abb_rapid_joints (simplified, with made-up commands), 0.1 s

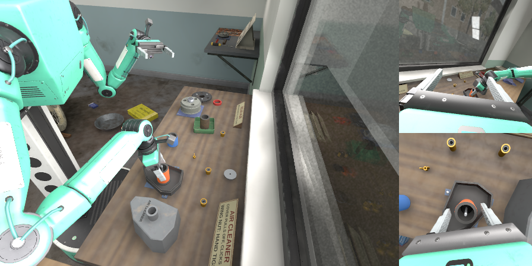R joints 23 55 -55 128 -146 83 62, 428 -250 806, 28 0 -96, 0 -100 0, 74. L joints 5 17 1 140 -103 67 -19, 449 105 1118, 44 -90 -7, -89 -44 14, 110. Torso joints 672. Camera 478 -768 1414, 13 75 -64, 99 -15 2
T_ROB_R: MoveAbsJ [23.4,54.8,-55.5,128.2,-145.7,83.4,61.9], v10, fine, tool0;
T_ROB_R: g_MoveTo 73.5;
T_ROB_L: MoveAbsJ [5.3,17.1,0.7,139.6,-103.4,66.9,-19.4], v10, fine, tool0;
T_ROB_L: g_MoveTo 110.0;
Set_torso [672.3];

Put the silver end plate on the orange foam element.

T_ROB_R: MoveAbsJ [26.3,54.5,-53.7,128.7,-142.0,86.4,61.3], v200, fine, tool0;
T_ROB_L: MoveAbsJ [5.3,17.1,0.7,139.5,-103.4,66.9,-19.5], v10, fine, tool0;
